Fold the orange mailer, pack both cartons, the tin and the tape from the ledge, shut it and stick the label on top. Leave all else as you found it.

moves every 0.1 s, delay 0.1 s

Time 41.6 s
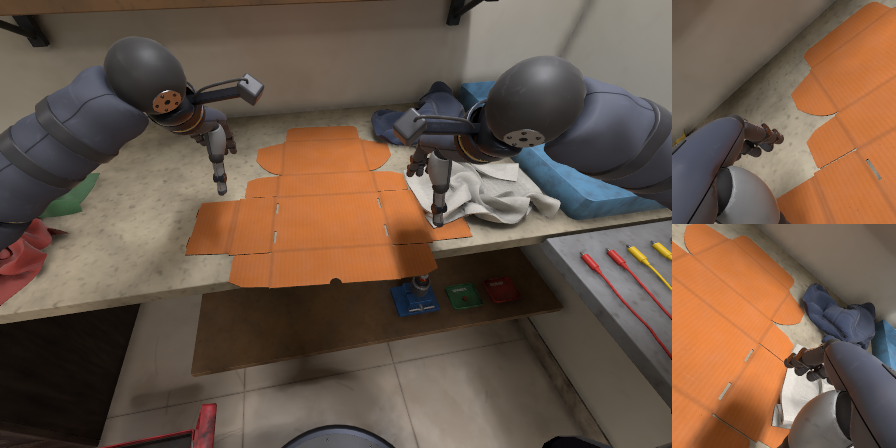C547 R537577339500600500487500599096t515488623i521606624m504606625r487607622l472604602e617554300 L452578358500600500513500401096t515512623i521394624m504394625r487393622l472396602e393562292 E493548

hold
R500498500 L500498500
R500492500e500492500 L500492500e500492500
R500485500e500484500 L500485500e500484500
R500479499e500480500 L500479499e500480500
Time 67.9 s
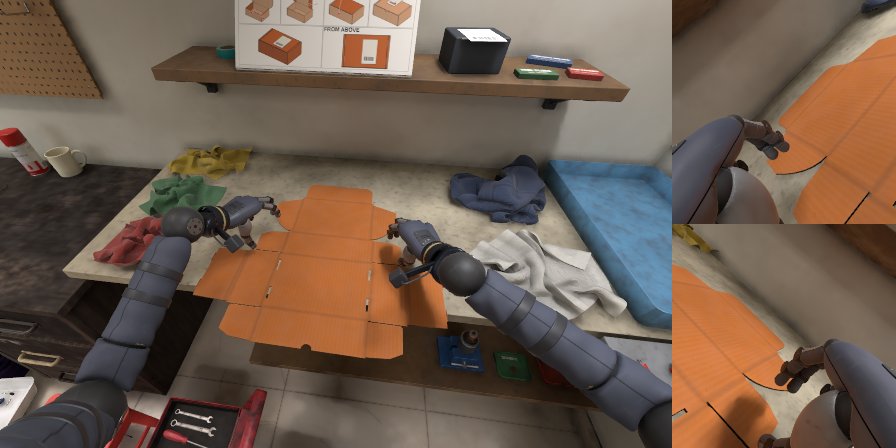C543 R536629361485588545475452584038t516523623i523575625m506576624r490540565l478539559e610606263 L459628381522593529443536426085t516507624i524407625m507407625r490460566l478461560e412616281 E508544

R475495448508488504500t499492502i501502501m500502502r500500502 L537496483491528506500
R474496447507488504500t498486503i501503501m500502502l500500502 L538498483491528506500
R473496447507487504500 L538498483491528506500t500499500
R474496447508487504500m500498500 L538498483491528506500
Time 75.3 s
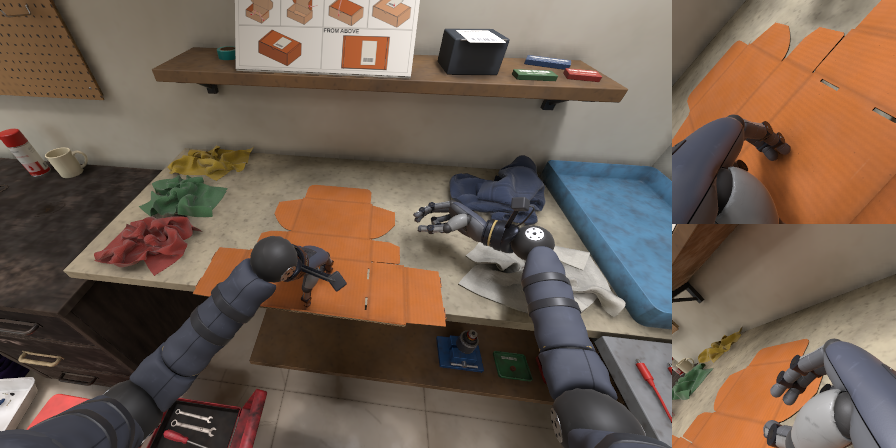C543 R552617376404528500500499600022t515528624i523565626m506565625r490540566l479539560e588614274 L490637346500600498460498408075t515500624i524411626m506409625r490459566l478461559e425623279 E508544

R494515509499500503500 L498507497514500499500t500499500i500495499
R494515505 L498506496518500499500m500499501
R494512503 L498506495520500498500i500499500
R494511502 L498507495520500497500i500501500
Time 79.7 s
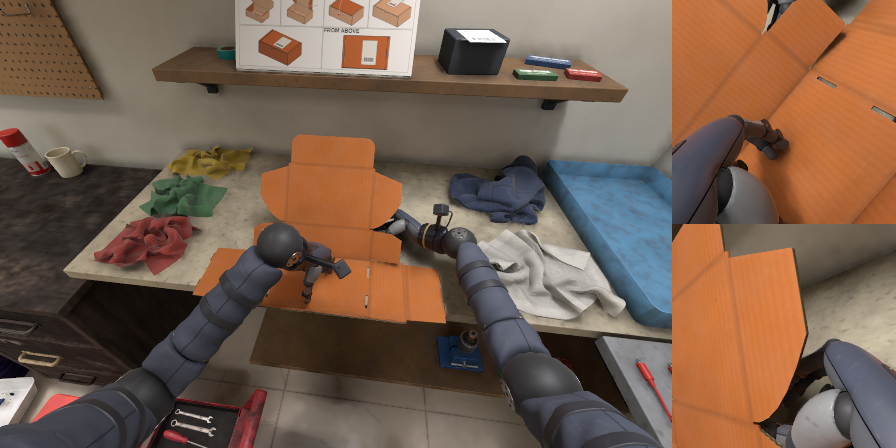C543 R524632385407536496496500600016t515530624i523559625m506561625r490540566l479539560e573610284 L491636346495599491460489409078t515499625i524405625m507408625r490459566l479461560e428622283 E508544

R536508492501499477500t500505500 Li499505501
R534510491500499481500t500503499i500498499m500498499 Li500504500m500493502
R527508492500499487500t501512496i499494497m500494497r500500498l500501498 Li500500499
R512495490502499492500t500501500i501500500m501500500r500500501l501500500 Li500498500
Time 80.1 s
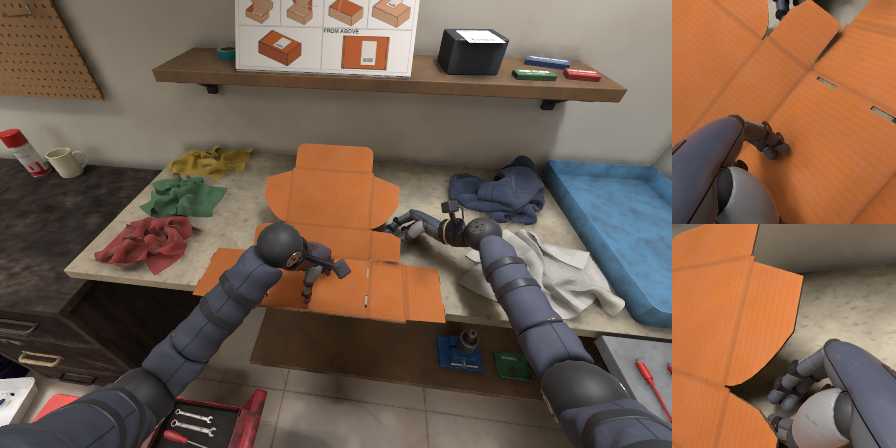C543 R538636382422563496495500600006t515536624i523556625m506557625r490540566l479539560e585609281 L490636346495599491461490409076t515499625i523410626m506408626r490459566l479461560e428622284 E508544

R497480488504498496500i501502501m500501501r500500501l500500501
R488476487508496497500l500500501 Li500498500m500492502
R485479487511494496500
R482484487512493495500m500501500e507504490
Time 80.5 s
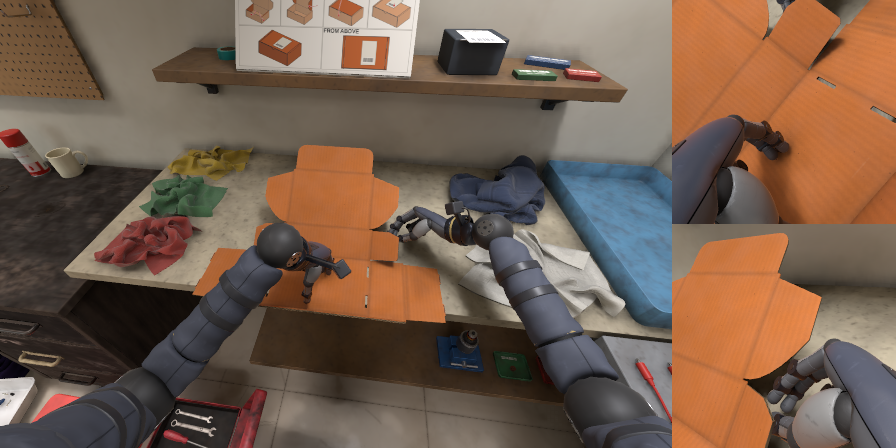C543 R537628376427568499490491599005t514537624i524557625m506557625r490540566l479539560e591610276 L490636346495599491460490409077t515499625i523407626m506407625r490459566l479461560e428622284 E508544

R479489486512494495500t501499501e505505490 Lm500492501
R476493485510495496500
R474498485509495496500i500501500
R473503487509495496500 Lm501492501
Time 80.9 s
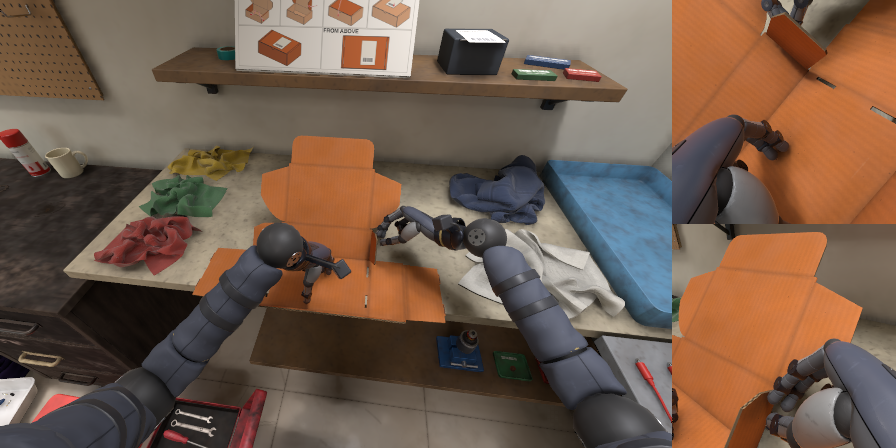C543 R527623368433574507480473594006t515536625i524556625m506558625r490540566l478539560e593613271 L490636346495599491460489409078t515499625i523407625m506407625r490459566l479461560e428622284 E508544

R473507491509495496500t500501499
R475511497510496495500i500502501
R476515502510496495500
R480519506508497496500
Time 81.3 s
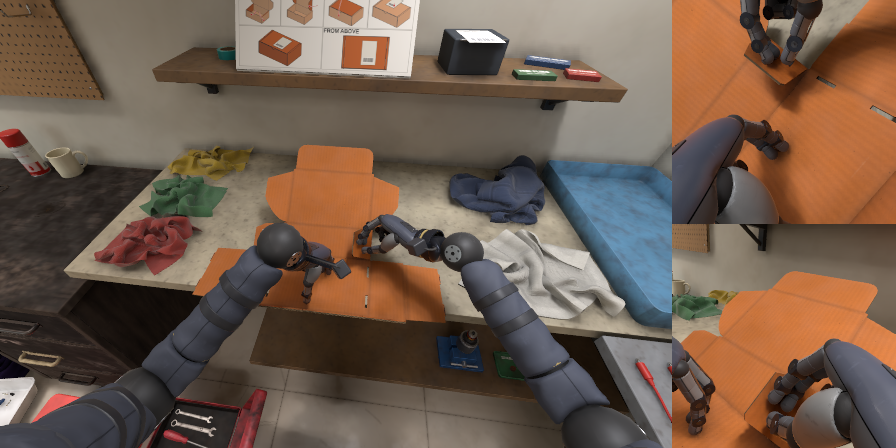C543 R517626366437577513472462588006t515537624i523557625m506558625r490540566l478539560e590616269 L490636346495599491460489409078t515499625i523407625m506407625r490459566l479461560e428622284 E508544

R485520508505498497500
R491520508503499498500
R495516507t500495501i500504500m500505501
R501501498t500486501i500512500m500516501
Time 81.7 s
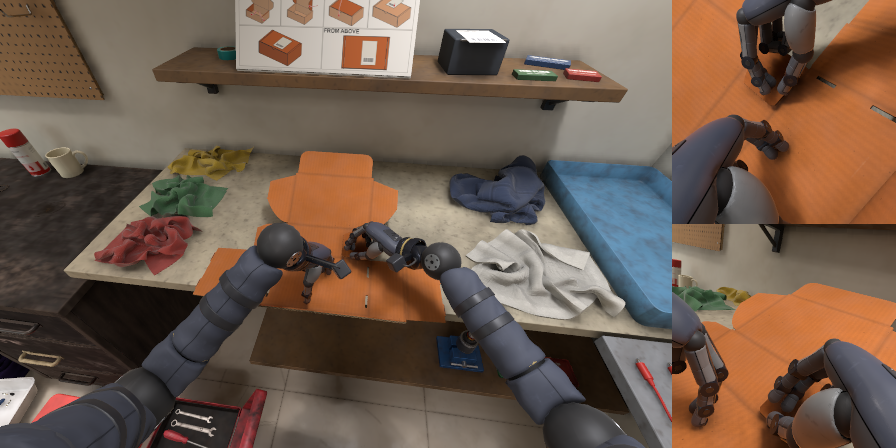C543 R511634368440578517468457584006t515536624i523558626m506557624r490540566l478539560e585618270 L490636346495599491460489409078t515499625i523407625m506407625r490459566l479461560e428622284 E508544

R505486488t500482500i500517499m500523500
R509474482i500513500m499522499
R512472479500500499500i500507500m499515499
R519478481504499494500m500501500
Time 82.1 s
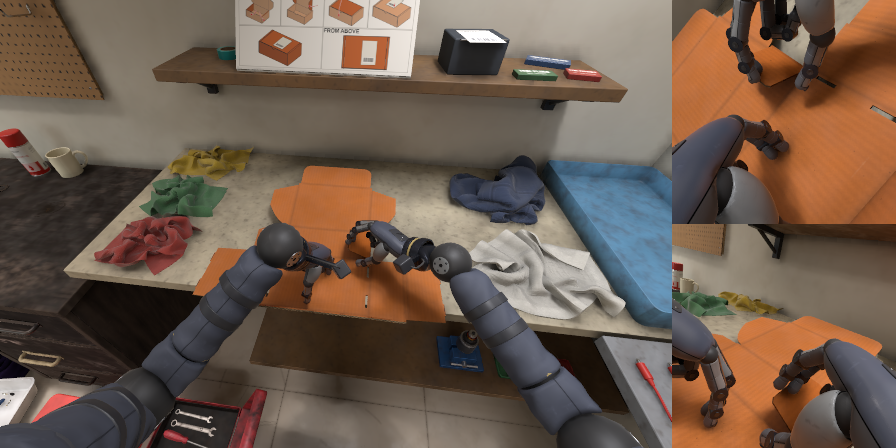C543 R514627362440578517468457584044t515519624i523575625m506582624r490540566l478539560e588618267 L490636346495599491460489409078t515499625i523407625m506407625r490459566l479461560e428622284 E508544

R527486483508498488500m501494501 Li501500500
R532489483510497485500m501493501
R533491483511497484500 Li501501500m500492502
R531500483510497485500m500498500
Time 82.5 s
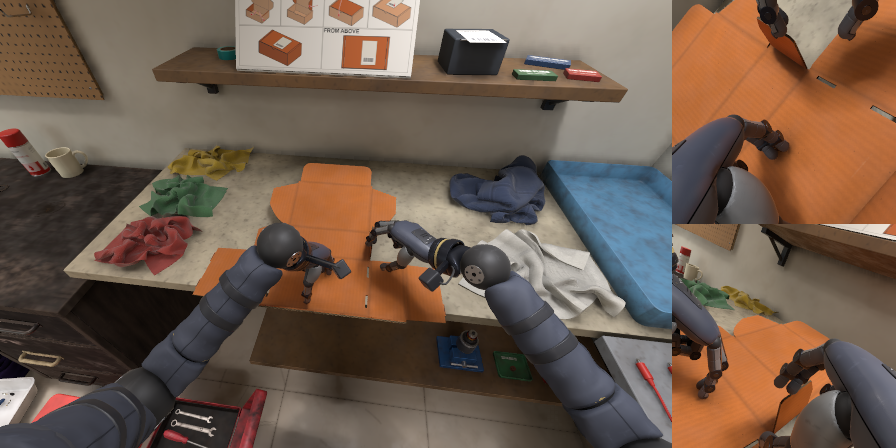C543 R527620354455585527457453577044t515518624i524576626m507578625r490540566l478539560e600615261 L490636346495599491460489409078t515499625i524407625m506407625r490459566l479461560e428622284 E508544

R527511485508498487500
R520520490505499491500 Li499500500
R513526495503499495500
R508527498502499497500
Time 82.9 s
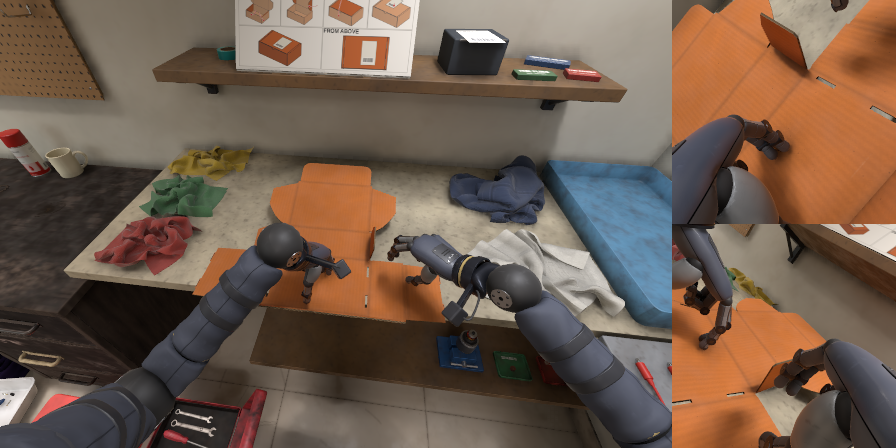C543 R538625348469588536447453571044t515517624i524576626m507577625r490540566l478539560e610612252 L490636346495599491460489409077t515499625i524408625m506407625r490459566l479461560e428622284 E508544

R505524499501500498500
R502520500500500499500
R500516501 L499510500
R500510502 L499503500
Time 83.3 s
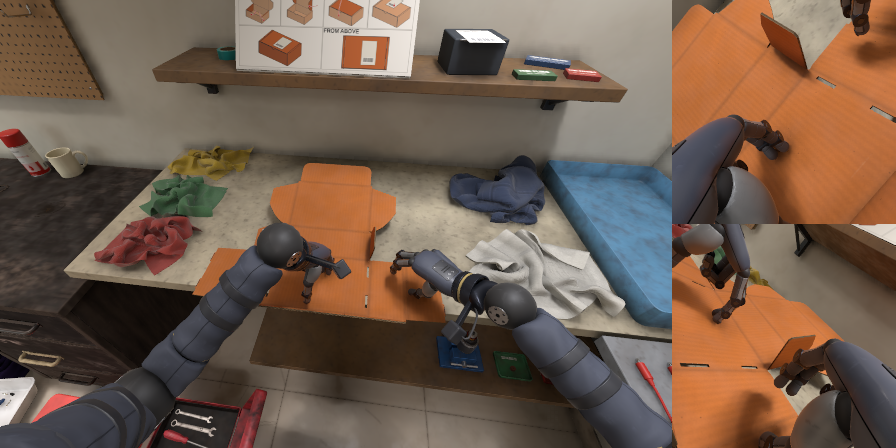C543 R540634347471588537446453570043t515518624i524576626m507577625r490540566l478539560e611613247 L490636346495599491460489409077t515499625i523407625m506407625r490459566l479461560e428622284 E508544

Rt500498501 L498497501496503501500t500497500i500505500m500500501
Rt500495501 L494498504502520500500t500490500m500509500
Rt499494501 L488500505508537499500i500505500m500508499
R498506501t498493501 L484502504511545498500t500497500i500505500m500510499
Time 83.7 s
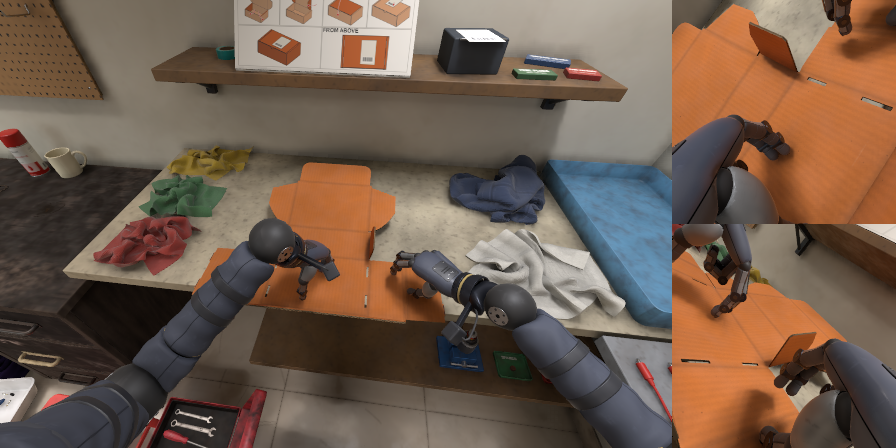C543 R540634346471588537446453570040t517522624i524576626m507577625r490540566l478539560e611612246 L488635346493600494442491419067t515493625i523412625m506410626r490459566l479461560e425620284 E508544

Rt497492501 L483502505512547498500t500498500i500505500m500505499
Rt498492501 L483502506512547498500t500501499i500501500m500500499
Rt498491501 L483501506512546498500t500490499i500505500m500503499r500500499l500500499e475482503
L483501506512546498500t500499500i500501500m500502500r500501500l501500500e484485506
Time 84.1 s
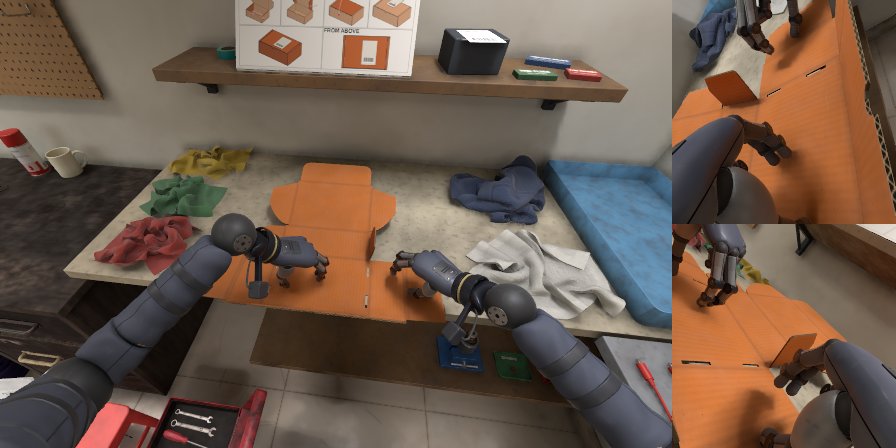C543 R540634346471588537446453570041t516521624i524576626m507577625r490540566l478539560e611612247 L481636349498599516403502476060t515490624i523416625m506415625r490459566l479461560e408613284 E508544

Rt498490501 L484502507511543498500t500491500i500505500m500506500r500500499l500500499
Rt498489501 L490509505507527498500t500503500i500499500m500500501r500500501l500500501
L497515502m500499500
Rt498489501 L501513500t500505500m500498500
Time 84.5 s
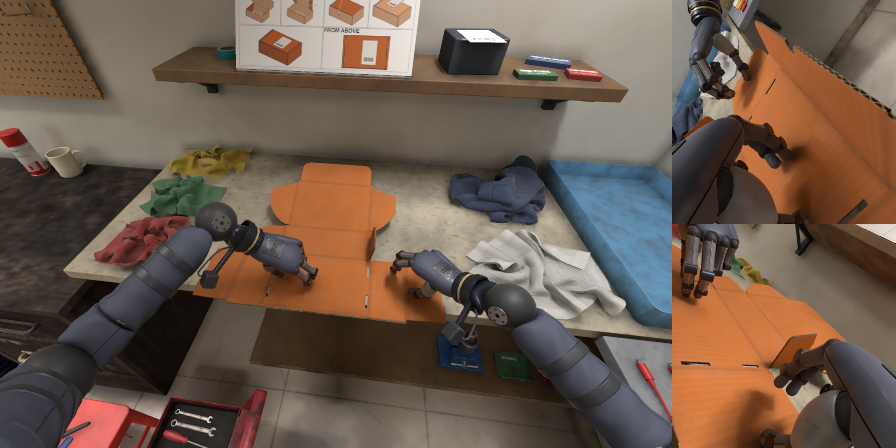C543 R540634346471588537446453570041t515520624i524576626m507577625r490540566l478539560e611613247 L477637351512595527403505526051t515485624i523419625m506418625r490460566l479461560e403608286 E508544

Rt498488501 Lt501505501
Rt499487501 Lt502505501i501498500r500500499l500500499
Rt499487501 Lt502506501
R501506501t499486501 Lt503506501
R503495495 Lt503507501i501497501
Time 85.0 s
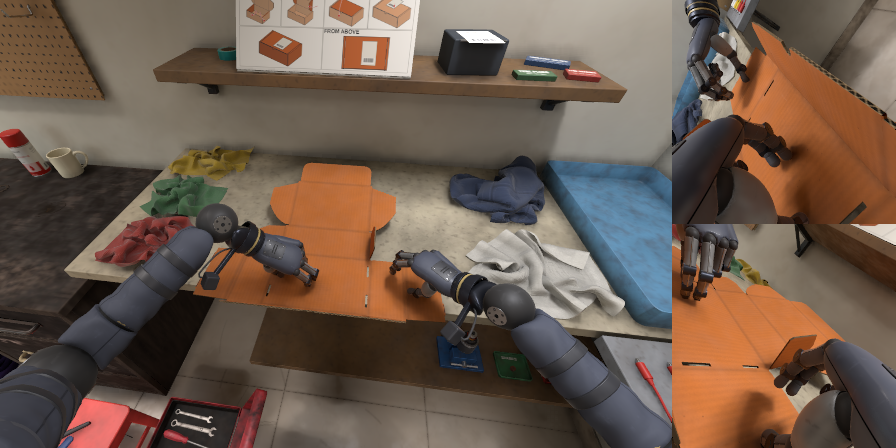C543 R540634347471588538446453569041t515520624i524576626m507577625r490540566l478539560e611613248 L477637351512595528403504525053t514486624i523419625m506417625r490460566l478461559e403608287 E508544

R504485487t499485501
R500484472t500493500 Lt503508501i501496501
R496490460t501506499 L498513502499500500500t503508501i501495500
R491497455t501510499 Lt503509501
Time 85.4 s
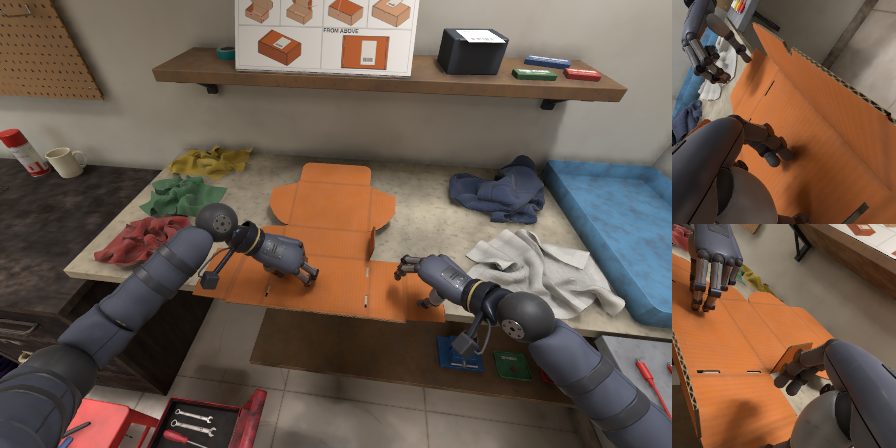C543 R540629337471588537446453570055t514507625i524576626m507577625r490540566l478539560e614611242 L477637351512595528403504526053t514487624i524419626m506417625r490460566l478461559e403608286 E508544

R486501459t501509499 Li501495500
R477505475 Lt503510500i500496500
R470506492
R475505507 Lt504510500
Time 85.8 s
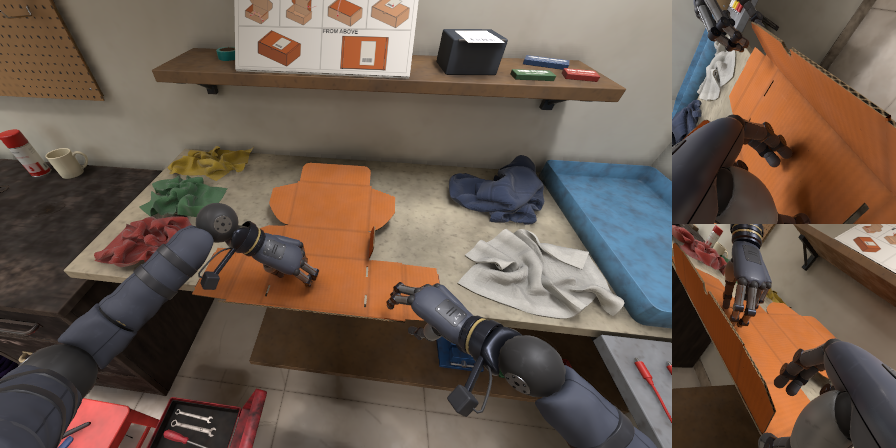C543 R532629322471588537446453570045t515517624i524576626m507577625r490540566l478539560e612614229 L477637351511595528403504526055t514487625i524417625m506417625r490460566l478461559e403608287 E508544

R484503518500498500500 Lt504511500
R492497524500493500500 Li501499500
R497492527499488500500 Lt504512500
R495490527499486500500e513480542 Lt504512500
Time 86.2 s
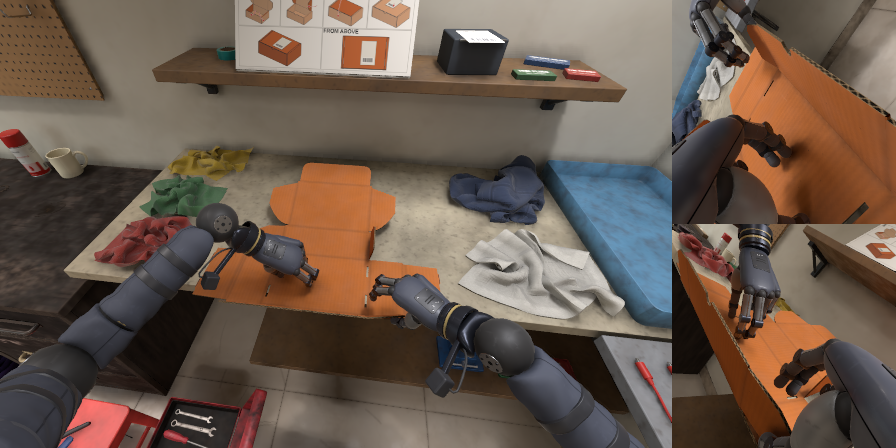C543 R526628330467588534439453564045t515516624i524576626m507577625r490540566l478539560e609615242 L477637351511595528403504526056t515487624i524416625m506417625r490460566l478461559e403608287 E508544

R489490526500485500500e505483540 Lt504512500i500499500
R482491523500485500500 Lt504512500i500499500
R478493518500485500500t499502500
R474497512499485499500 Lt504513500
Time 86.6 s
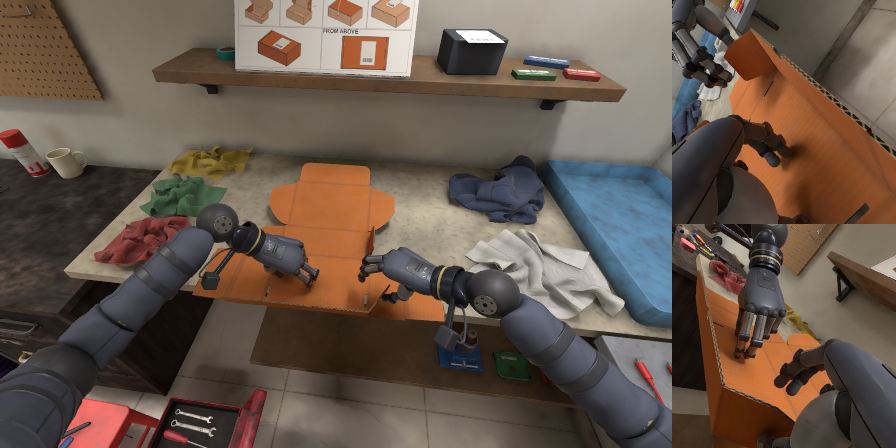C543 R520624338462588527428453551046t515515624i524576626m507577625r490540566l478539560e610610255 L477637351511595528403504526056t515488624i524416625m506417625r490460566l478461559e403608286 E508544

R472500507499486498500t499503500
R471504502499486498500t500504500 Li500499500
R473507498498487497500
R476509494498490496500 Li501500500
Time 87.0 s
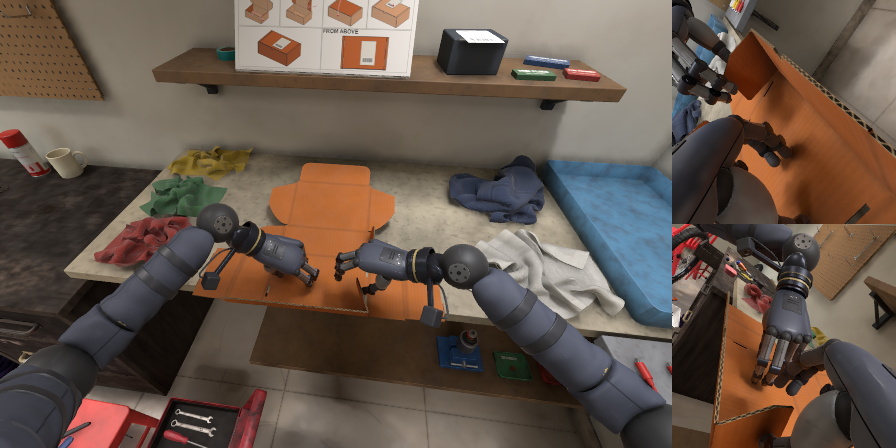C543 R509625339459590517417456534045t514517624i524576626m507577625r490540566l478539560e603608268 L477637351511595528403504526056t515488624i524417625m506417625r490460566l478461559e403608286 E508544

R479511492498493497500 Lt505513499
R484512491499496497500
R489509493499499497500t501498500i500503500m500502500 Lt505514500i500500501
R500500502500500500500 Lt503509501i500501501m500501500
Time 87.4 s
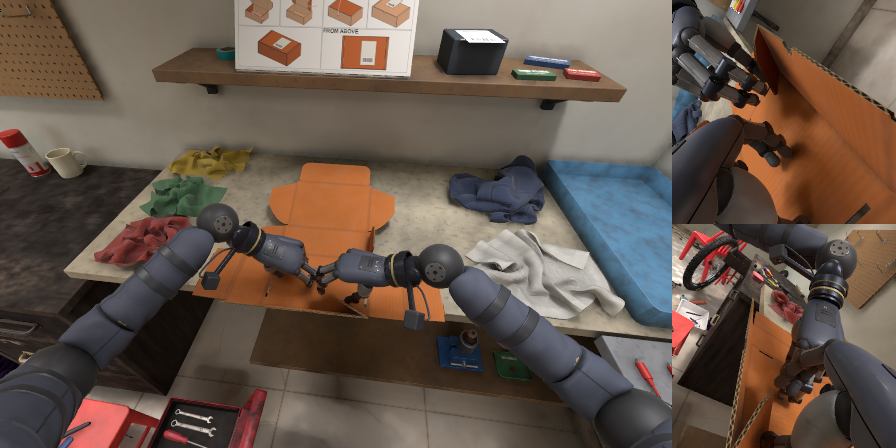C543 R501629334463592512412462527044t514518624i524577626m507577625r490540566l478539560e598609273 L477637351512595528404504526057t515489624i524417625m506417625r490460566l478461559e403608286 E508544

R511491514501502503500t501496500i500503500m500503500 Lt501496501i499504500m500504500r500500499l501500499
R519488518501507504500t501494500i500503500m500504500 L497513502t501487499i499508499m500507499r500500497l501500497
R524489514501513505500t501494500i500503500 Lt502480498i499511499m500508498
R527493508501515504500t500494500i500504500m500504500 Lt502484498i500508499m500504499r500500497l501500497
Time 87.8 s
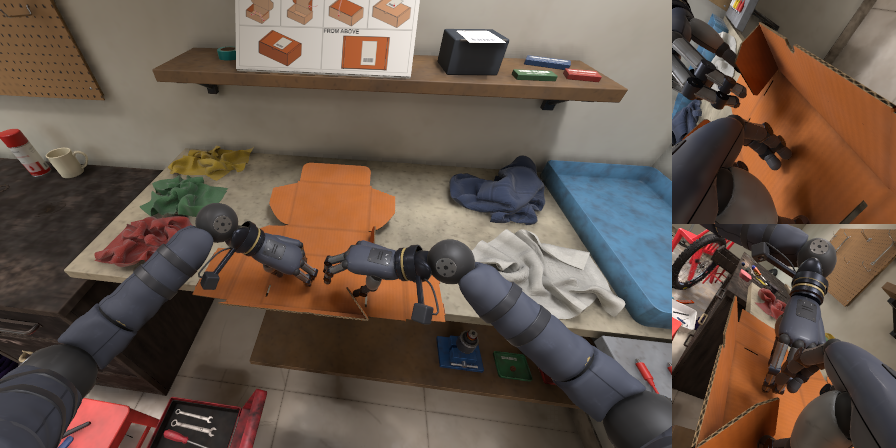C543 R507625338460590516416457533053t515513624i524580626m507581625r490540566l478539560e601608272 L476637351511595528403504526052t514488624i523418625m506423625r490460564l479461557e403608286 E508544

R528492504501514503500t500497500 L500512501t502492499i501505500m500499500r500500497
R523474501501509503500t500490500i500511500m500511500 Lt502501500i501502500m500496501l500500498
R517458497499505504500t500488500i500513500m500513500 Lt502505501i501501501m500495501r500500497l500500498
R517470486495508511500 Lt502506502i501500501r499499498l500499498
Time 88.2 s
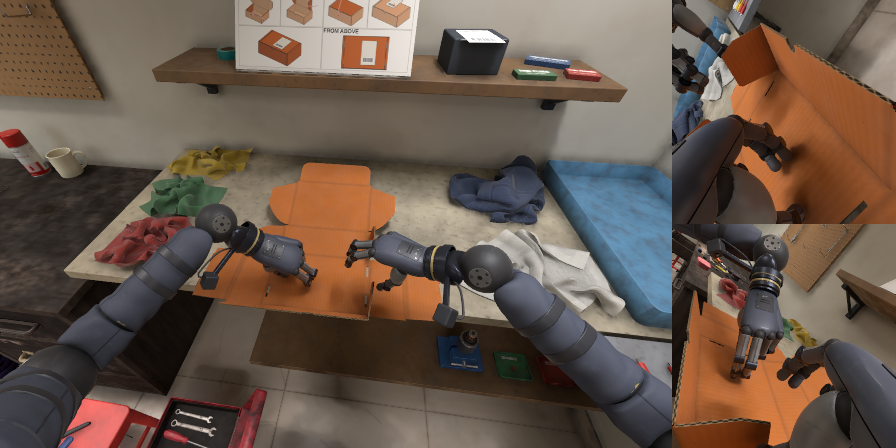C543 R518615339458588524425452546070t515505625i524589626m507589625r490540566l478539560e608607264 L477637351513595527404506526042t513478623i523420625m506423624r491460561l479461555e403608286 E508544

R519494475492513520500 Lt502507501m500497500l500499499
R520511468491516526500 Lt502508501i500499500r500499501l500499501
R519517467491517526500 Lt502509501r500499502l500500502
R517520468491517524500 Lr500500503l500501503
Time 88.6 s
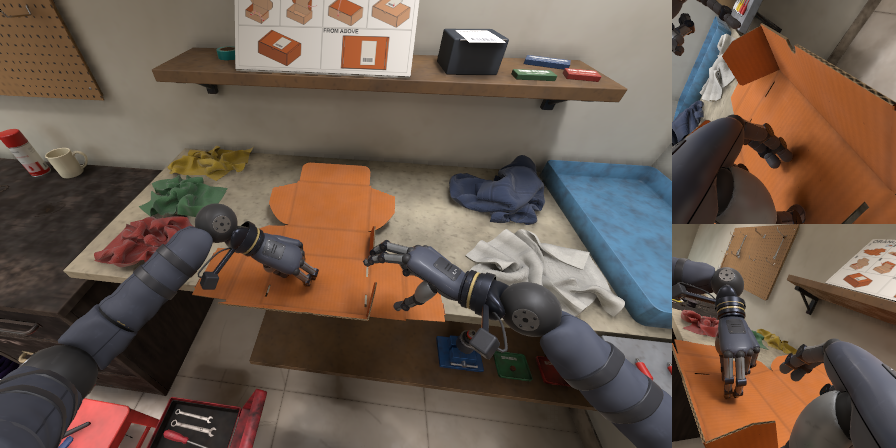C543 R526613326435572526459438567084t515497624i524596626m507596625r490540566l478539560e617608238 L477637351513595527404506526044t513479623i523421625m506419625r490459560l479459554e403608286 E508544

R516521469491517523500 Li501497500
R515522469490518523500 Lt502508501m500499500r500500502l501501502
R512524471489519524500 Lr500500502
R505530478487519525500
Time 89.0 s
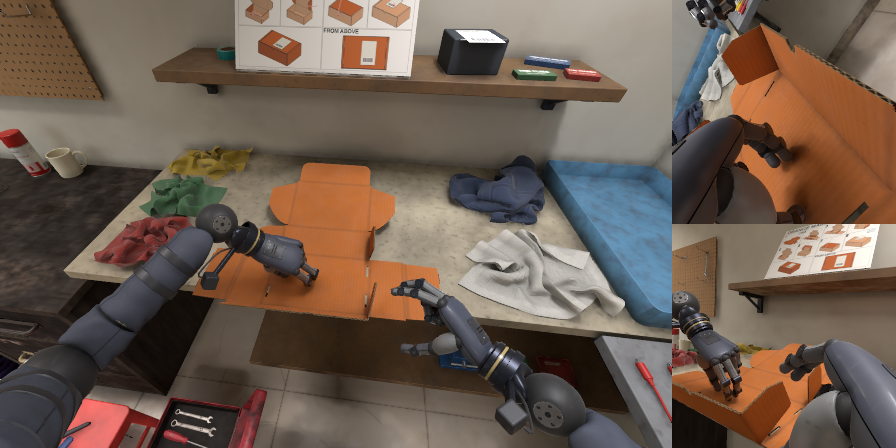C543 R532619313423553536496440580084t515497624i524596626m507596625r490540566l478539560e617608216 L477637351513595528404505526045t513479623i523421625m506418625r490459563l479461557e403608286 E508544

R498537487486519524500 Lt502509502i501497501l500500501
R493542493485519523500e458522470 Lr500500501
R490544496485520523500
R489544497486520523500
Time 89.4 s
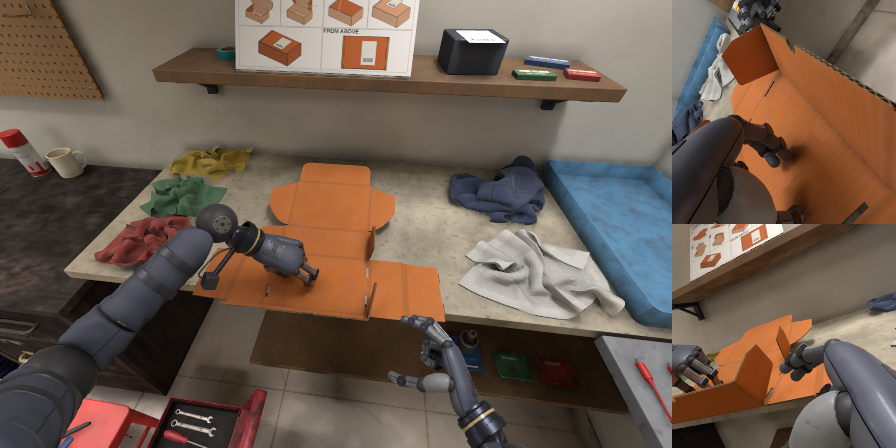C543 R531634308420532550539465585084t515497624i524596626m507596625r490540566l478539560e605614199 L477637351513595528404505526045t513479623i523421625m506418625r490459564l479461558e403608286 E508544

R489542499488520523500
R491534512494516520500
R492524525501511517500
R495511533507505511500 Lt502510501
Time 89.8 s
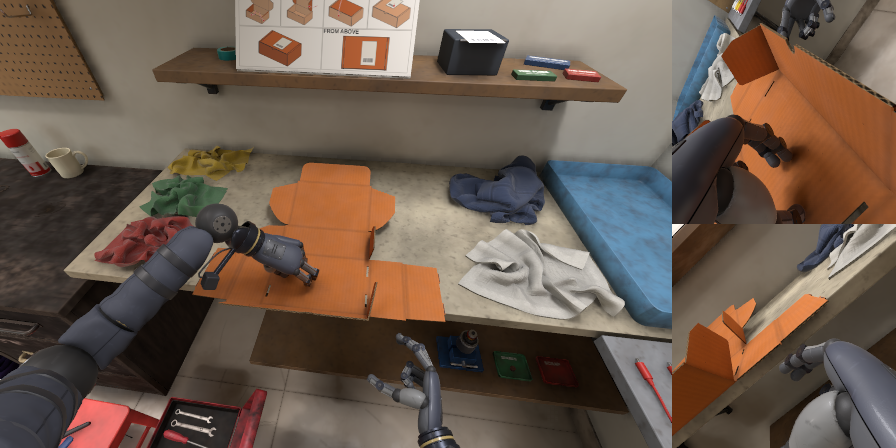C543 R528650311428514568568493573084t515497624i524596626m507596625r490540566l478539560e588622196 L477637351513595528404505526044t513479624i523421625m506418625r490459564l479461558e403608286 E508544

R498499533509500505500
R501484521507498501500
R501473508504498497500
R498468503503497495500
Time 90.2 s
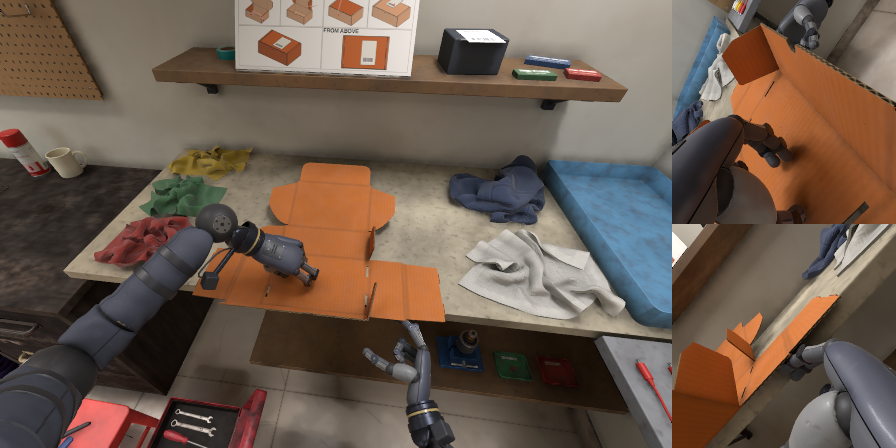C543 R527646321428500569569490572084t515497624i523596626m507596625r490540566l478539560e587627210 L477637351512595528404505526045t513479623i523421625m506418625r490459564l479461558e403608286 E508544

R493468505504496494500
R487471510505494492500
R482477514504492492500i502501500
R478484515503492493500i503501500
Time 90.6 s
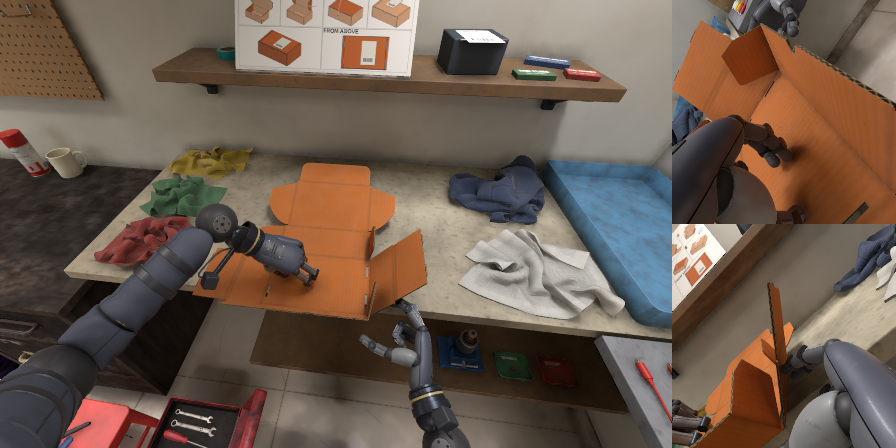C543 R523633323423504564561479576084t515497624i522596626m507596625r490540566l478539560e586627208 L477637351513595528404505526045t513479623i523421625m506418625r490459564l479461558e403608286 E508544

R479492512502495495500
R496501503500501499500e496501500
R515509493497506502500i501500499e504496486
R522516488494508504500
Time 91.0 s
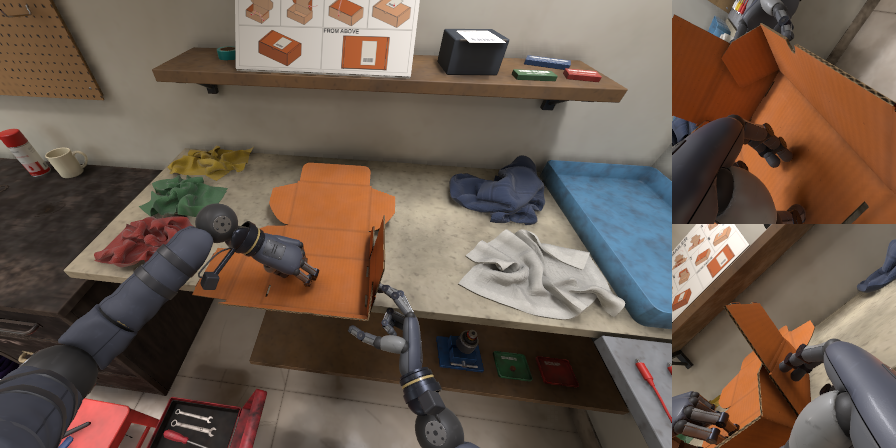C543 R519630325421507561558475577085t515497624i525598625m507596625r490540566l478539560e583629211 L477637351513595528404505526045t513479623i523421625m506418625r490459564l479461558e403608286 E508544

R518519488494508506500i500499500
R509513493496506504500i499499500
Ri499499501
hold
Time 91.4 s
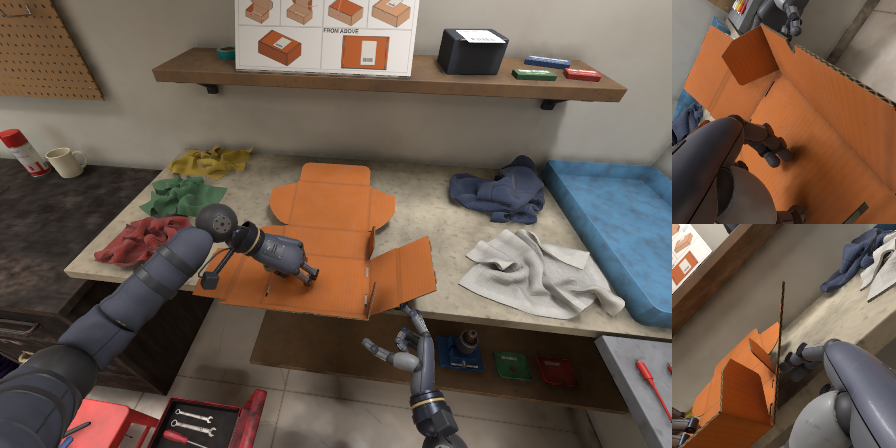C543 R525636321427506569567484572084t515497624i524597625m507596625r490540566l478539560e583627204 L477637351513595528404505526045t513479623i523421625m506418625r490459564l479461558e403608286 E508544

hold
R500500483498493494500
R500497467498486487500t500504500i500496500m500496500
R503488473502483481500t500512500i500489500m500488500
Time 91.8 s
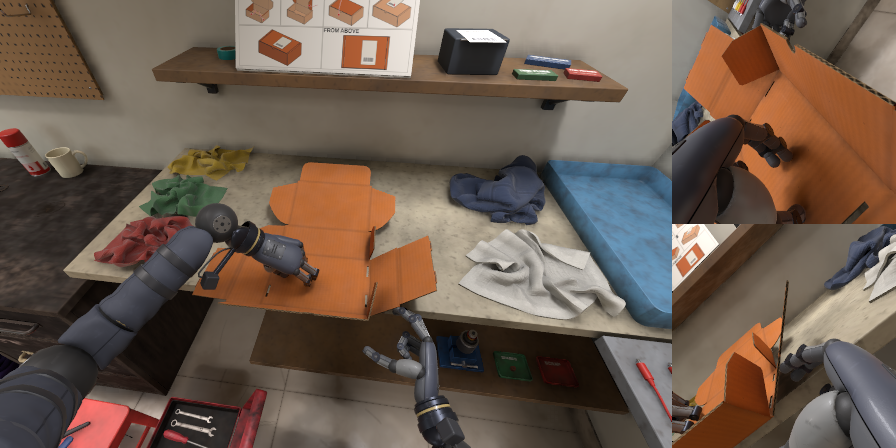C543 R525636313422515561557479579082t515498624i524595626m507595625r490540566l478539560e589623199 L477637351513595528404505526045t513479623i523421625m506418625r490459564l479461558e403608286 E508544

R505479489507481478500t500512500i500489500m500488500
R506473505511481475500t500511500i500489500m500488500
R507470515514481472500t500501500i500501500m500499500
R507468518516481469500t500511499i499495499m500495499r500500498l500500499
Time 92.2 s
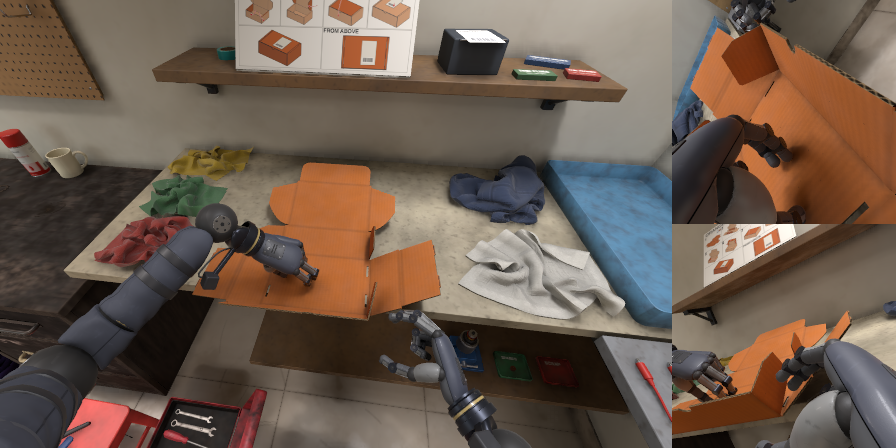C543 R527627311417535544526455585056t515511624i524583626m507582625r490540566l478539560e602617202 L477637351513595528404505526045t513480623i523421625m506418625r490459564l479461558e403608286 E508544

R506468518518482467500t500502500i500497500m500496500r500500499l501500500
R505469517518482466500t500504500i500495500m500495500r500500501
R504471517518483466500t500507500i500496500m500497500r500500501
R499476519516485468500t502523496i499489499m499490498r500500498l500500498
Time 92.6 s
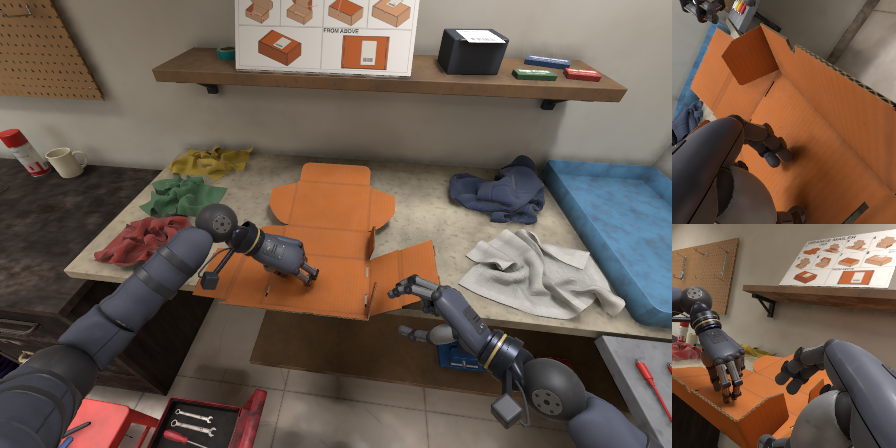C543 R531614318432564535473433569048t515516624i524580625m507578625r490540566l479539560e618608221 L477637351513595528404505526045t513480623i523421625m506418625r490459564l479461558e403608286 E508544

R493483521514486471500t500505500i500496500m500497500r500500499l500500499e505491547
R486492526510487475500t499492501i500502500m500503501r500500501l500500501
R480500530507487478500l500500501
R478503531505488479500r500500501
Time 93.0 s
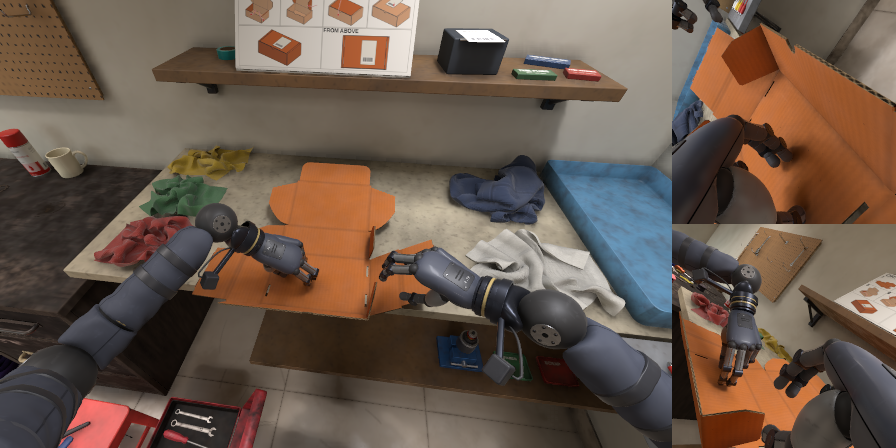C543 R528609327456581538433442547040t515521624i523576625m506576625r490540566l479539559e622602243 L477637351513595528404505526045t513480623i523421625m506418625r490459564l479461558e403608286 E508544

R477504531504488479500
R476504531502489480500
R476505530501490481500
R477505530499491482500
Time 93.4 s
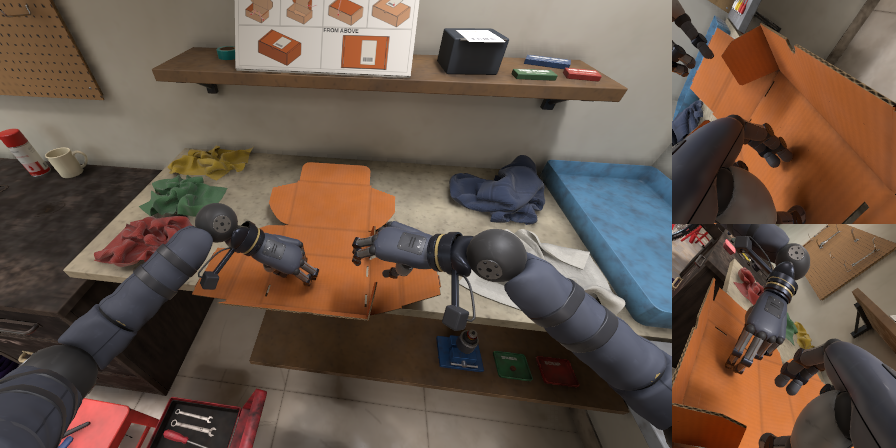C543 R518611340477590536411465530046t514517625i523577625m506577626r490540566l479539560e612600268 L477637351513595528404505526045t513480623i523421625m506418625r490459564l479461558e403608286 E508544

R477506531497493483500t501497500i500503500m500503500
R477512531495495485500t501494500i500506500m500506500
R477520529493497488500
R482532519495498492500
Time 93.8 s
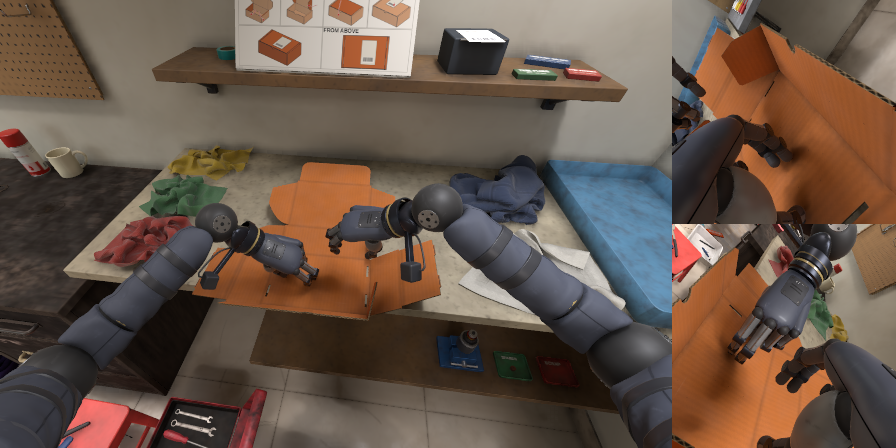C543 R508617354498596527403492521055t515512625i523582625m506582625r490540566l479539560e592592291 L477637351513595528404505526045t513480623i523421625m506418625r490459564l479461558e403608286 E508544

R488542509
R493543504
R495537502501500500500t500499500 L499510501
R496529502 L498501501
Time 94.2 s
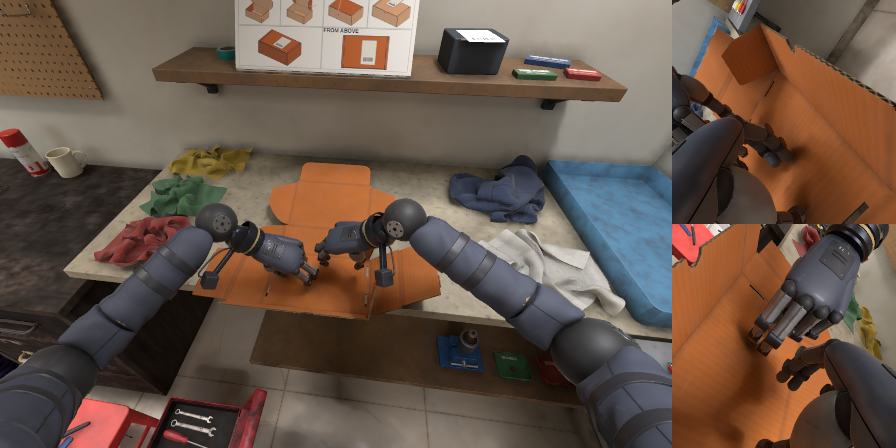C543 R504632356501597526402496520057t515511625i523583625m506583625r490540566l479539560e587597291 L477637351512595528404505526046t513480623i523421625m506418625r490459564l479461558e403608286 E508544

R497521502500500500500 L497490501t502501500i500505500m500508500
R498511500 L491477501t503484498i499514499m500514499r500500499l500500499
Rt500503500 L482470502500500499500t503467492i499520497m499519496r500500497l500499498
R502510501t502504500 L472470508500498496500t500501501i501501501m500500501r500500502l500500502
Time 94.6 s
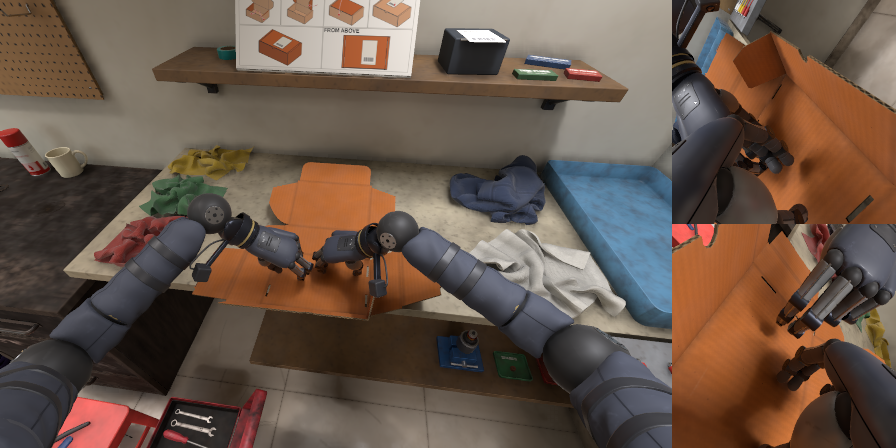C543 R503637356502596527402496520061t513508624i523583625m506583625r490540566l479539560e586599290 L474630351512595527403505526030t516474623i523429625m506429624r490459564l479461557e402606287 E508544

Ri501500500 L466473516501496492500t499505502i501501501m500501502
Rt503504501 L462482526501493487500t499500501i500502500m500502501r500500502l501500501
Rt503505501 L460491534502491483500t502475491i498514496m500513495r500500497l501500498
L460496538503490480500t500498500i500501500m500501500r500501500l501500500
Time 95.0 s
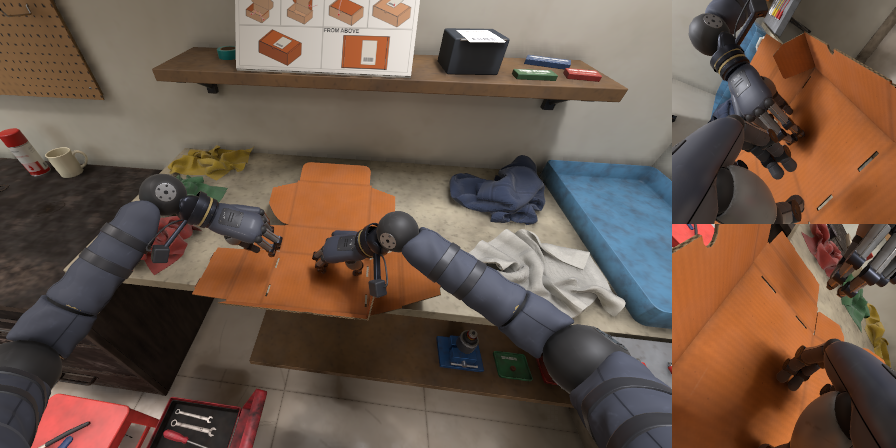C543 R503637356502596527402496520061t514508624i523584625m506583625r490540566l479539560e586599290 L459619359524592530404520518018t516467623i523435625m506434624r490459565l479461559e395601285 E508544

Rt503506500i501499501 L463501539502489479500t499511503i501496501r500500501l500500501
Rt502505500i500497501m500498500 L471510540502489479500i501493502
Rt502510500i500495500m500496499r500500497l500500498 L481520541503488478500
Rt502516499i500492499m500493498l501500497 L493529538503488479500
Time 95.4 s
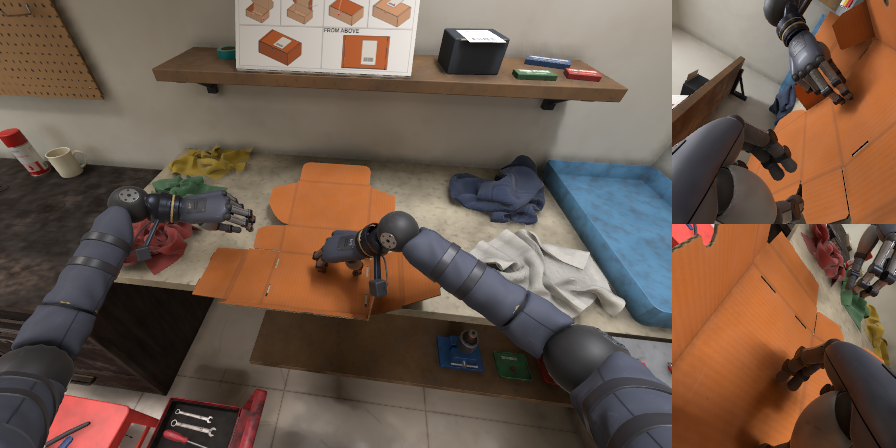C543 R503637356502596527402496520060t514508624i524583626m506582625r490540566l479539559e586599290 L445620376547579540413550505023t515472624i524434625m506434625r490460566l479461559e398604285 E508544

Rt502515499i500493499m500495499r500500497 L503535532503490482500
Rt502512499i500496500m500499500r500500497l501501497 L513533523502493487500
Rt503505500i500499500m500503501r500500497 L519527515501495492500
Rt503502501m500504501r500500497l500500498 L523516507501497496500
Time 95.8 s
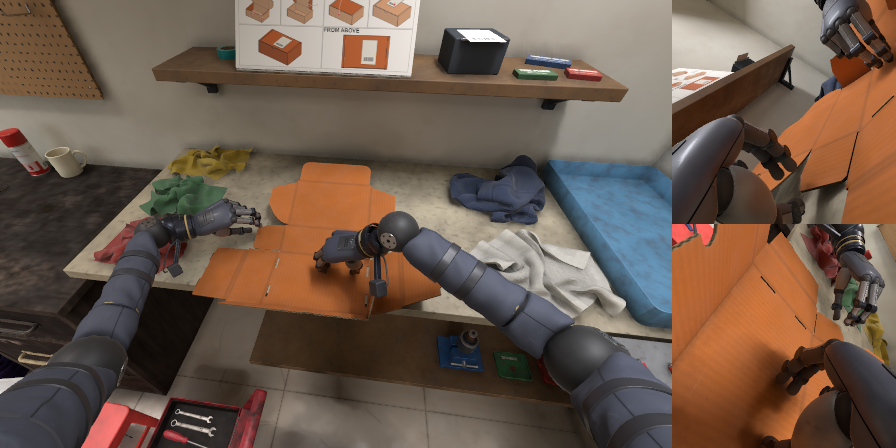C543 R503637356501596527402496520048t513515624i524580625m506577624r490540562l479540556e586599290 L447633388560563549429570496024t515473624i523433625m506434625r490460566l479461559e411610290 E508544

Rt502499501i500500501r500501498l500500498 L523504501500499500500
Rt502498500i500501500m500502500l500500499 L516490494495498506500
Rt502497500m500502500r500501501l500500501 L510476490490497510500
Rt502497500l500500502 L512472488489497511500
